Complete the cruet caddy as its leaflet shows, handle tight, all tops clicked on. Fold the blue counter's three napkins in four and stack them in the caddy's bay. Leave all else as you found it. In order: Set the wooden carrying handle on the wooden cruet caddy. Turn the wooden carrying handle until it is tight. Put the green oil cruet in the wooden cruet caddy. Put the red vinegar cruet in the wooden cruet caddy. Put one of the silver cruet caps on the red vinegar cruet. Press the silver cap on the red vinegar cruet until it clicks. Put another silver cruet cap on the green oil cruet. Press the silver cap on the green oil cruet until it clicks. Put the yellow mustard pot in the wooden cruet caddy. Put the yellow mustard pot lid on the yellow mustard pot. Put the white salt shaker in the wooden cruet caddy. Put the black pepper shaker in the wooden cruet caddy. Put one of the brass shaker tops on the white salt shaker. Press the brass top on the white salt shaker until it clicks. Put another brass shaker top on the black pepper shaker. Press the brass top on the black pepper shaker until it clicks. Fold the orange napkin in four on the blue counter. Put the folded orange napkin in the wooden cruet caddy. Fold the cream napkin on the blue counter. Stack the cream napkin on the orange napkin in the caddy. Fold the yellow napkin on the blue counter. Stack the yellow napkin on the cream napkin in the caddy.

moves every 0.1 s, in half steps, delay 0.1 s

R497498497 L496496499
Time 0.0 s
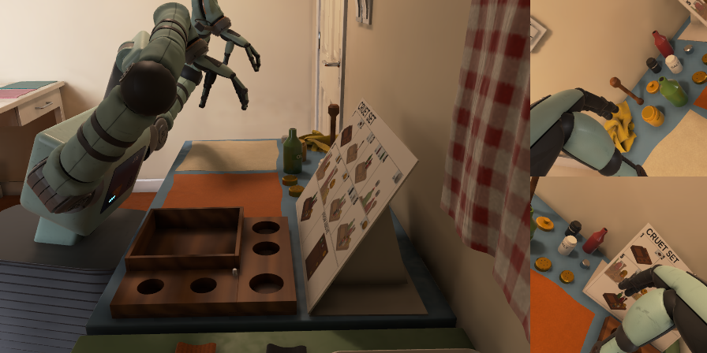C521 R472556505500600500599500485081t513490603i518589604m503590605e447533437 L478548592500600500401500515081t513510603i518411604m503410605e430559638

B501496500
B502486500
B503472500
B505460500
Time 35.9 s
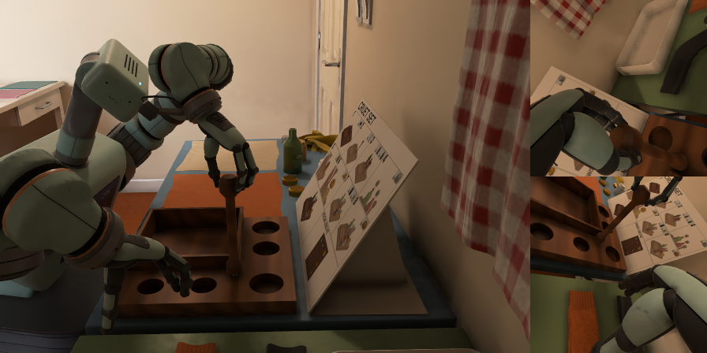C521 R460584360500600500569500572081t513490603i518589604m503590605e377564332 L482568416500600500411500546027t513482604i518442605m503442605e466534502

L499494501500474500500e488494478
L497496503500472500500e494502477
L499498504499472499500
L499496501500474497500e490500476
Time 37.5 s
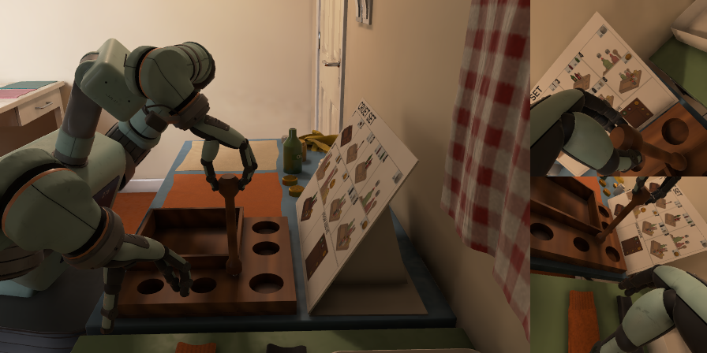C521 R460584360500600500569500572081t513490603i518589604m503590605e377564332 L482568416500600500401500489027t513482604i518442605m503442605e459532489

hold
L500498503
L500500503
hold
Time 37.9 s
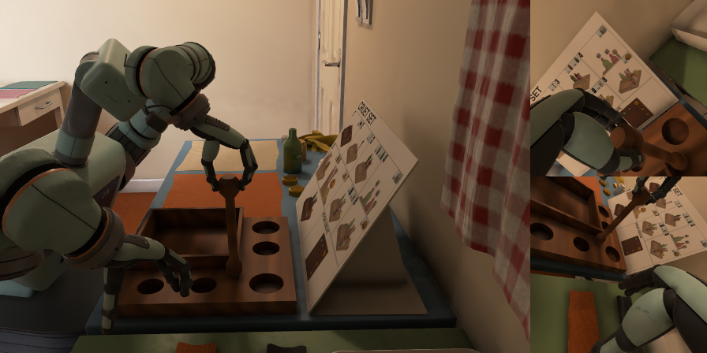C521 R460584360500600500569500572081t513490603i518589604m503590605e377564332 L482569416500600500401500489027t514482604i518443605m504443605e459532489

L497500503
hold
hold
L500496503
hold
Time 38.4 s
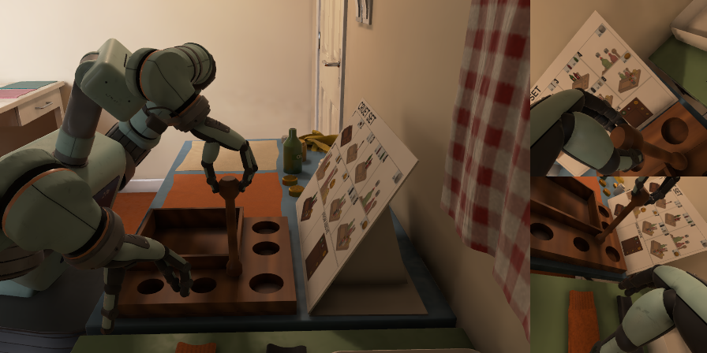C521 R460584360500600500569500572081t513490603i518589604m503590605e377564332 L482569416500600500401500489027t514482604i518443605m504443605e459532489

hold
Lt500481495
L497498503500504500500
L497498503500510500500
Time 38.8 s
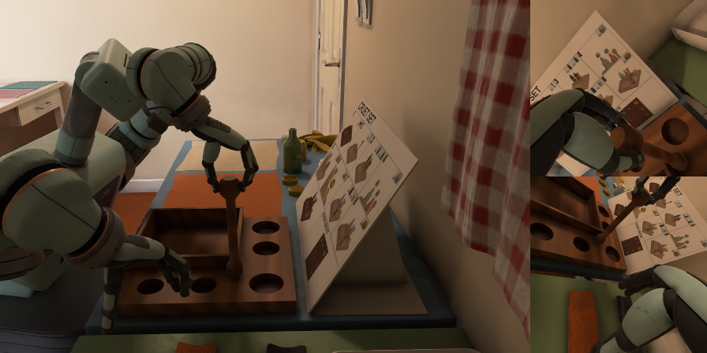C521 R460584360500600500569500572081t513490603i518589604m503590605e377564332 L482569416500600500400500490027t513482604i518443605m504443605e459532489

L497496503500518500500
L497496503500526500500
L499498501500530500500
L499498501500532500500
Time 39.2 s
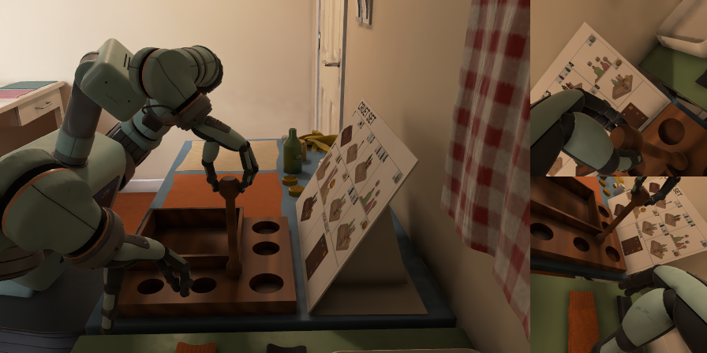C521 R460584360500600500569500572081t513490603i518589604m503590605e377564332 L482569416500600500400500509027t513482604i518443605m504442605e464535493

L497496503500532500500
L497496503499530499500
L497496503499530499500
L497496503499532501500
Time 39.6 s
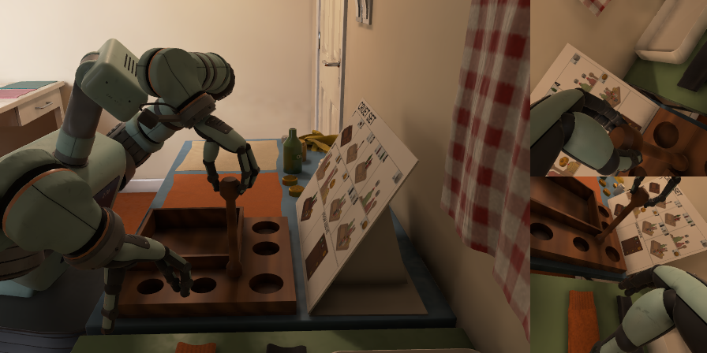C521 R460584360500600500569500572081t513490603i518589604m503590605e377564332 L482569416501600500405501532027t513482604i518443605m504442605e469540497

L497498503499528501500
L497498503500522500500e520530503
L499496501500514500500
hold
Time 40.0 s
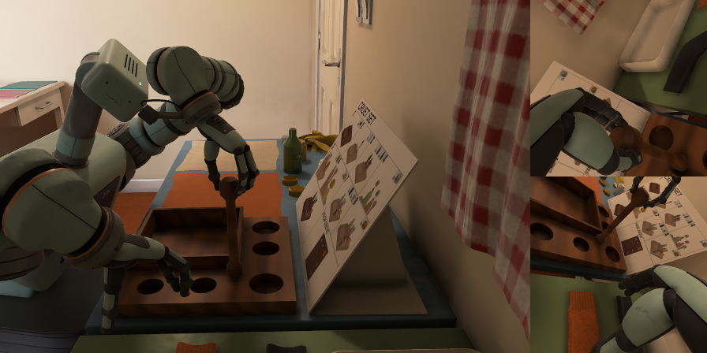C521 R460584360500600500569500572081t513490603i518589604m503590605e377564332 L482569416500600500412500548027t513482604i518443605m504442605e473545499

hold
hold
L497498503500508500500
L497498503500516500500
L497498503500522500500
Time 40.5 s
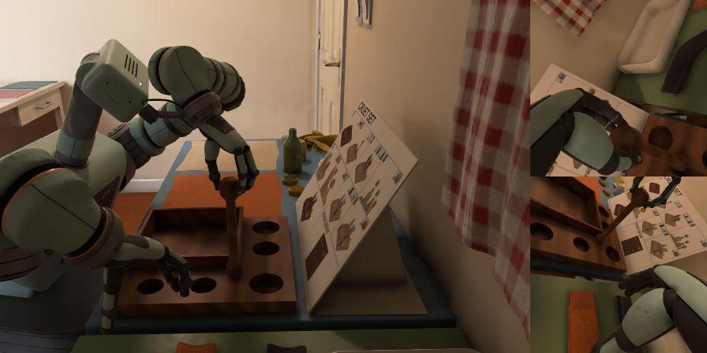C521 R460584360500600500569500572081t513490603i518589604m503590605e377564332 L482569416500600500414500552027t513482604i518443605m504442605e474547500

L496498501500528500500
L496498501500532500500
L497498503500534500500
L497498503500532500500
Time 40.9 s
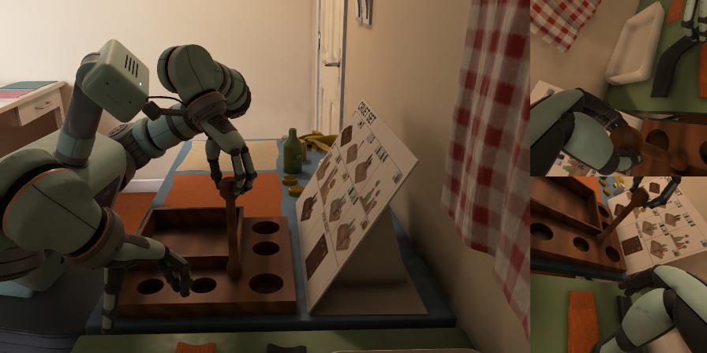C521 R460584360500600500569500572081t513490603i518589604m503590605e377564332 L482570416500600500428500569027t513482604i518443605m504442605e478553501

L496498501500532500500
L497500503500532500500
L497500503499532501500
L496500501499532501500
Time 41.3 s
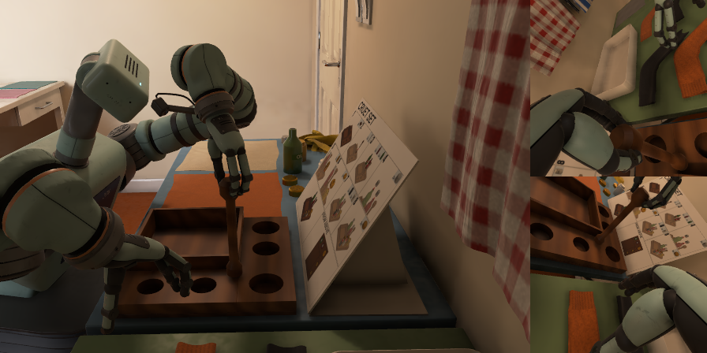C521 R460584360500600500569500572081t513490603i518589604m503590605e377564332 L482570416500600500447500585027t513482604i518443605m504442605e480559502

L497500503500532500500
L497500503500532500500
L496500501500532500500e507534487
L497500503500526500500
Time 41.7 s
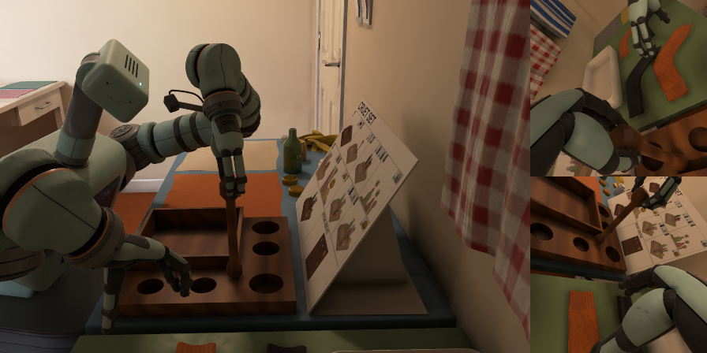C521 R460584360500600500569500572081t513490603i518589604m503590605e377564332 L482570416500600500469500595027t513482604i518443605m504442605e482565501

L497500503500518500500
hold
L497500503500502500500
hold
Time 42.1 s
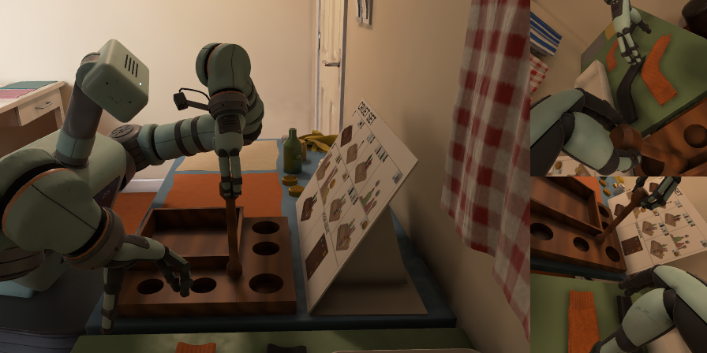C521 R460584360500600500569500572081t513490603i518589604m503590605e377564332 L481570416500600500480500598027t513482604i518443605m504442605e482566500

Lt503481495i499512497
L497500503500502500500
L497500503500506500500
L496500501500512500500
L496500501500522500500
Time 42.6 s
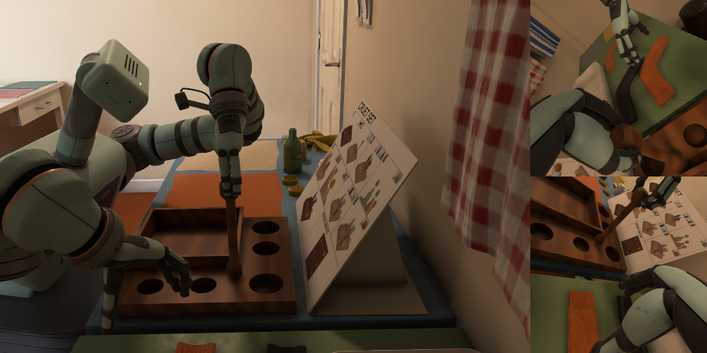C521 R460584360500600500569500572081t513490603i518589604m503590605e377564332 L482570416500600500484500599027t514482604i517442605m504442605e482567500

L497500503500530500500
L497500503500532500500
L496500501500530500500
L496500501500530500500t500481495
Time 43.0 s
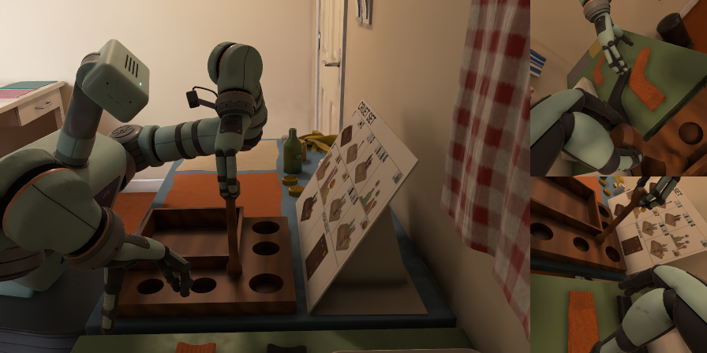C521 R460584360500600500569500572081t513490603i518589604m503590605e377564332 L481570416500600499506501600027t515482604i517442605m504443605e482570497

L497500503501532499500
L497500503501532501500
L497500503501532501500
L497500503500532500500
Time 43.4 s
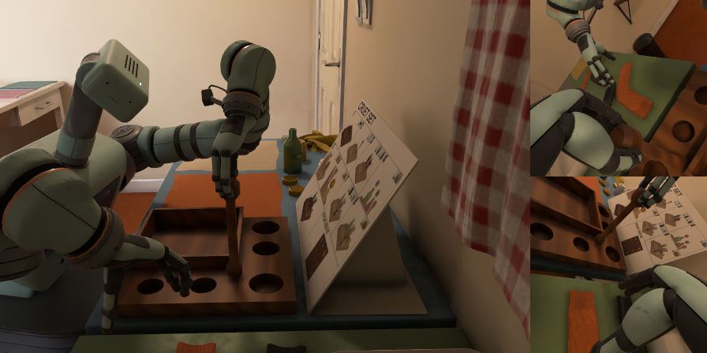C521 R460584360500600500569500572081t513490603i518589604m503590605e377564332 L481570416499600500530500595027t514482604i517442605m504443605e481570494

L497500503500532500500
L497500503501532499500
L497500503501532499500t499481495m500507497
L497500503500530500500
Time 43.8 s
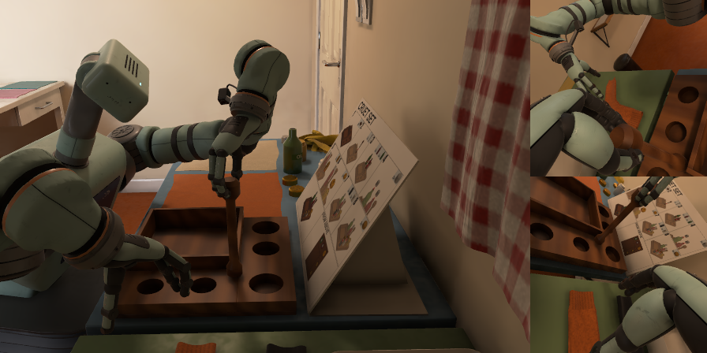C521 R460584360500600500569500572081t513490603i518589604m503590605e377564332 L481570417500600500552500585027t514482604i517442605m504443605e479569490

L497500503500530500500
L497500503501532499500
L497500503501532499500
L497500503500532500500
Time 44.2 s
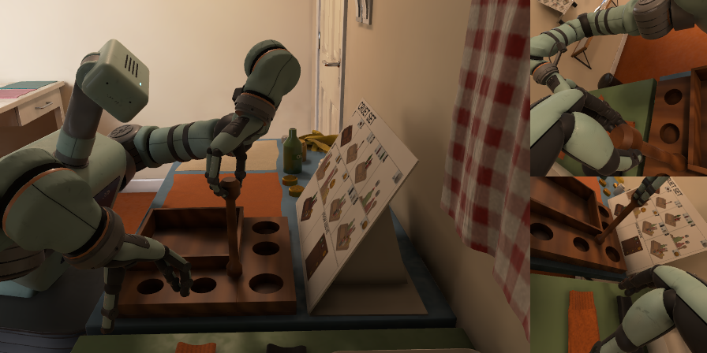C521 R460584360500600500569500572081t513490603i518589604m503590605e377564332 L481570417500600500571500570027t514482604i517442605m503443605e477567485

L497498503500530500500e480494466
L497498503501520499500e480506463
L499500501501508499500
Le493506485
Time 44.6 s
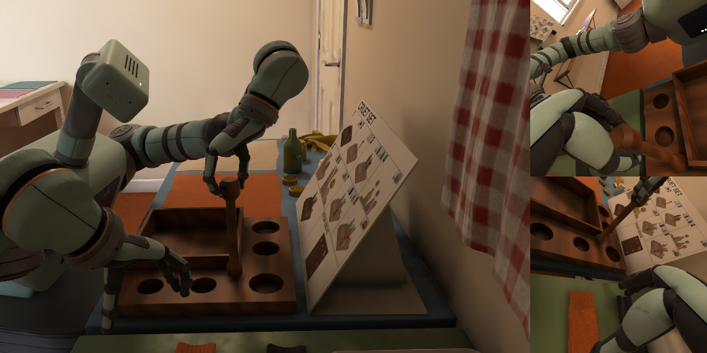C521 R460584360500600500569500572081t513490603i518589604m503590605e377564332 L481570417500600500583500556027t514482604i517442605m503443605e474567480

hold
L499500501500500500500t498481495
L497500503
hold
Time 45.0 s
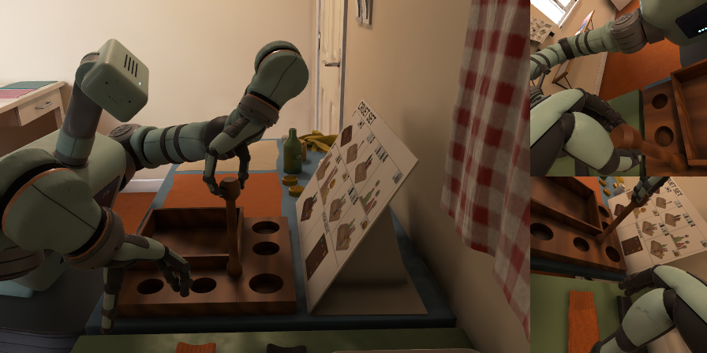C521 R460584360500600500569500572081t513490603i518589604m503590605e377564332 L481570417500600500583500556027t514482604i517442605m503443605e474567479

hold
L499498501
hold
L499496501
hold
L499496501
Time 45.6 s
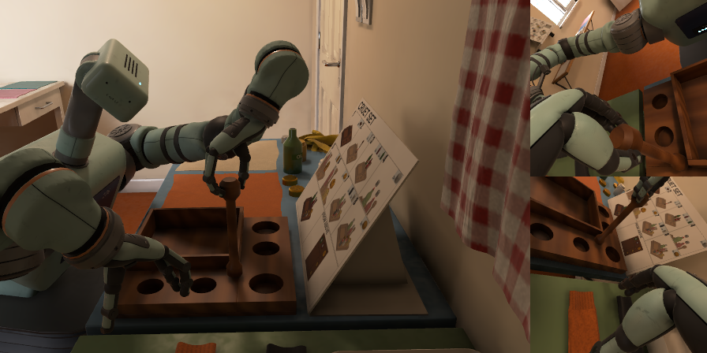C521 R460584360500600500569500572081t513490603i518589604m503590605e377564332 L481570417500600500583500556027t513482604i517442605m503443605e473567479

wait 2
Lt499490498i500507498m501503499
Lt499500500i500501500m500501500e499492501
Lt500501500i500499500m500499500
Lt500501500i500498500m500498500
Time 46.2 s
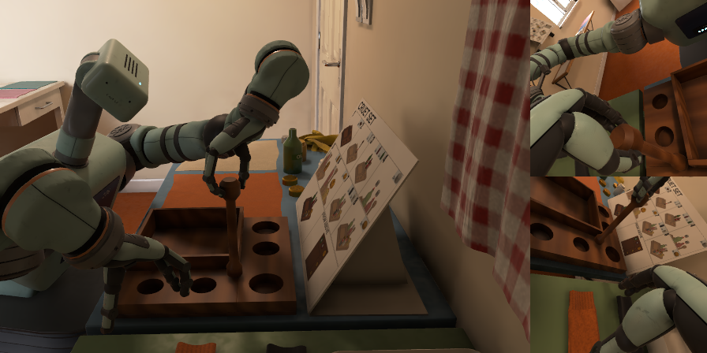C521 R460584360500600500569500572081t513490603i518589604m503590605e377564332 L481570417500600500583500556030t513484605i517441606m503442605e474566479

Lt500501500i500498500m500498500
Lt499502500i500497500m500497500
Lt499508500i500491500m500491500
L497498503t499509500i500490500m500490500
Lt500506500
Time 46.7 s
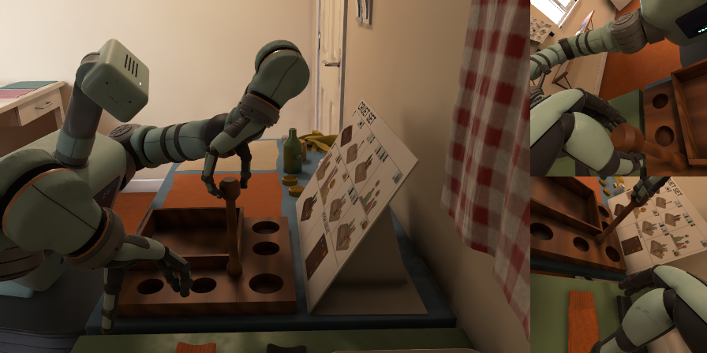C521 R460584360500600500569500572081t513490603i518589604m503590605e377564332 L482570416500600500583500556044t513490605i517433606m503434605e474566479

Lm500496500
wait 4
L499498504
hold
L499498504500492500500
L499498504500478500500
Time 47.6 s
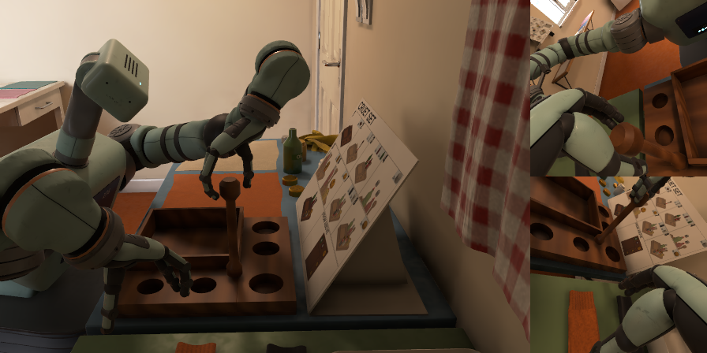C521 R460584360500600500569500572081t513490603i518589604m503590605e377564332 L482570416500600500582500557051t513492605i517429606m503430605e474567480

L499496504500460500500
L497498503500442500500e526528539
L497498503499432499500
L497498503499428499500
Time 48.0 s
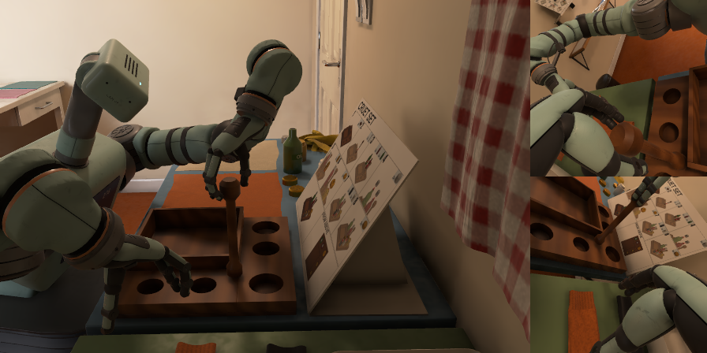C521 R460584360500600500569500572081t513490603i518589604m503590605e377564332 L482570417500600500557499582051t513492605i517429606m503430605e479572488

L497496503499428501500e516516532
L497496503499430501500
L497498503500430500500
L497496503500430500500
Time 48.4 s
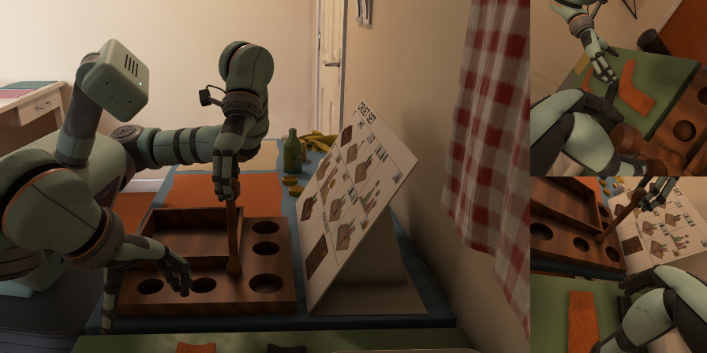C521 R460584360500600500569500572081t513490603i518589604m503590605e377564332 L482570417500600500506500600051t513492605i517429606m503430605e482572496

L497496503500428500500e500474520
L499498501500428500500
L499496501499430501500
L499496504499430501500
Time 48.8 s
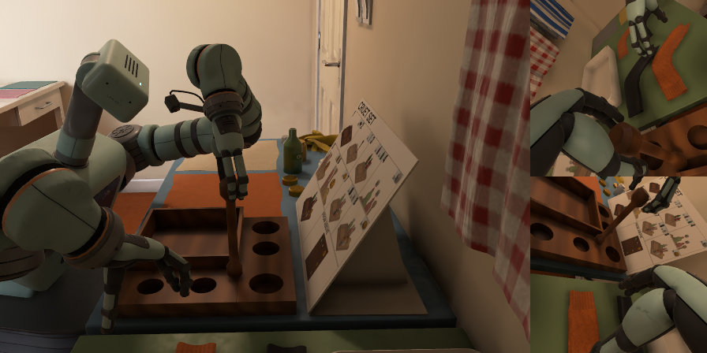C521 R460584360500600500569500572081t513490603i518589604m503590605e377564332 L482570416500600500452500588051t513492605i517429606m503430605e481563499

L497496503500428500500
L497496503500428500500
L497496503500430500500e464440479
L499496501499428499500
